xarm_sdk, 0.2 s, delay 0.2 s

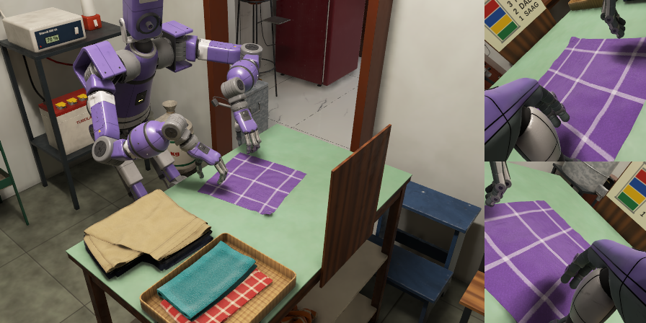R 600 -150 859, -2 4 -100, 87 49 1, 53, tips 15 13 124, 21 81 126, 4 81 125, -13 82 121. L 558 73 859, -2 1 -100, -96 29 2, 54, tips 15 -12 124, 21 -81 125, 4 -82 125, -12 -82 122. Base. Camera 1569 -1061 1766, -56 62 -54, 75 66 -2
right.set_servo_cartesian([600.4, -150.3, 859.1, 179.7, -2.7, 119.4])
right.set_gripper_position(471)
right.move_thumb(14.7, 12.9, 124.5)
right.move_index(21.1, 80.8, 125.5)
right.move_middle(4.2, 81.4, 125.4)
right.move_ring(-12.8, 81.7, 121.5)
left.set_servo_cartesian([557.9, 72.9, 858.8, 178.6, 0.3, -106.9])
left.set_gripper_position(477)
left.move_thumb(14.7, -12.4, 124.3)
left.move_index(21.1, -80.8, 125.1)
left.move_middle(4.1, -81.7, 125.4)
left.move_ring(-12.5, -81.8, 121.6)
base.move(0.0, 0.0, 0.0)

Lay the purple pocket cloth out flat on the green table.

right.set_servo_cartesian([571.0, -145.1, 851.0, 183.9, -0.1, 124.1])
right.set_gripper_position(474)
right.move_thumb(14.8, 12.8, 124.5)
right.move_index(21.1, 81.0, 125.5)
right.move_middle(4.2, 81.5, 125.4)
right.move_ring(-12.8, 81.4, 121.5)
left.set_servo_cartesian([538.1, 62.2, 851.1, 175.9, 0.4, -106.2])
left.move_thumb(14.6, -12.5, 124.3)
left.move_index(21.0, -81.0, 125.2)
left.move_middle(4.1, -81.8, 125.3)
left.move_ring(-12.5, -82.4, 121.6)
